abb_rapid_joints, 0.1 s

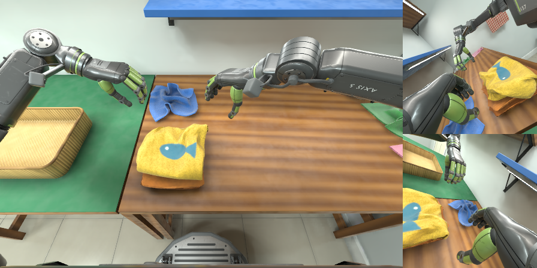R joints 98 48 -92 116 -102 47 -148, 469 -54 155, 7 19 -98, 70 70 18, 70, tips 15 4 124, 21 89 125, 4 90 125, -13 90 121, -27 92 108. L joints 65 50 -47 81 123 -84 -63, 489 197 154, -1 -37 -93, 3 93 -37, 30, tips 15 -24 125, 21 -70 125, 4 -69 125, -13 -70 121, -27 -72 109. Torso joints 308. Base. Head 0 52. Camera 98 1 490, 62 0 -78, 0 -100 0
T_ROB_R: MoveAbsJ [98.2,47.6,-91.7,116.3,-102.1,46.7,-147.7], vmax, fine, tool0;
T_ROB_R: g_MoveTo 70.2;
T_ROB_R: Set_thumb [15.3,4.3,124.3];
T_ROB_R: Set_index [21.1,89.2,125.4];
T_ROB_R: Set_middle [3.8,89.8,124.9];
T_ROB_R: Set_ring [-12.5,90.0,121.4];
T_ROB_R: Set_little [-27.5,91.5,108.1];
T_ROB_L: MoveAbsJ [65.0,49.5,-47.0,81.1,123.1,-84.2,-62.8], vmax, fine, tool0;
T_ROB_L: g_MoveTo 30.0;
T_ROB_L: Set_thumb [15.4,-24.3,124.9];
T_ROB_L: Set_index [21.0,-69.5,125.3];
T_ROB_L: Set_middle [3.7,-69.1,125.2];
T_ROB_L: Set_ring [-12.5,-70.0,121.3];
T_ROB_L: Set_little [-27.4,-71.9,109.1];
Set_torso [307.9];
Set_base [0.0,0.0,0.0];
Set_head [-0.1,51.5];

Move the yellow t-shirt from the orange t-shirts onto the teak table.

T_ROB_R: MoveAbsJ [98.3,47.6,-91.7,116.7,-102.3,46.9,-147.2], vmax, fine, tool0;
T_ROB_R: g_MoveTo 70.3;
T_ROB_R: Set_thumb [15.2,4.4,124.9];
T_ROB_R: Set_index [21.2,89.4,125.8];
T_ROB_R: Set_middle [3.8,89.8,124.8];
T_ROB_R: Set_ring [-13.1,89.4,121.4];
T_ROB_R: Set_little [-27.4,91.7,108.1];
T_ROB_L: MoveAbsJ [64.9,49.9,-46.8,81.6,123.2,-84.0,-62.6], vmax, fine, tool0;
T_ROB_L: g_MoveTo 30.5;
T_ROB_L: Set_thumb [15.3,-24.4,124.9];
T_ROB_L: Set_index [21.1,-69.6,124.9];
T_ROB_L: Set_middle [3.8,-69.8,124.8];
T_ROB_L: Set_ring [-12.6,-70.1,121.2];
T_ROB_L: Set_little [-27.3,-72.0,109.1];
Set_base [-5.1,1.4,0.0];
Set_head [0.1,51.5];
